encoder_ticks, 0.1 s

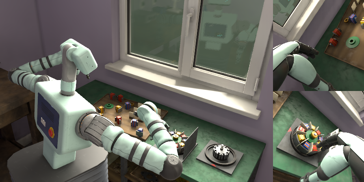R joints 43 72 -26 144 91 -114 107, 410 -229 923, -4 0 -100, 100 0 -4, 72, tips 13 -3 105, 18 81 106, 3 82 105. L joints -32 75 55 128 104 -83 43, 356 458 970, -1 0 -100, -100 0 1, 81, tips 13 10 103, 18 -89 104, 3 -90 105. Torso joints 191. Base. Camera -357 -1016 1782, 54 68 -49, 79 -62 1
2541,2867,1756,3684,3078,755,3263,72,13,-3,105,18,81,106,3,82,105,1679,2898,2674,3507,3233,1105,2542,81,13,10,103,18,-89,104,3,-90,105,191,0,0,2048

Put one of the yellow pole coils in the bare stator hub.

2543,2866,1754,3684,3079,753,3265,53,13,8,105,18,70,106,3,70,105,1680,2898,2672,3506,3231,1106,2542,81,13,10,103,18,-89,104,3,-90,105,191,0,0,2048
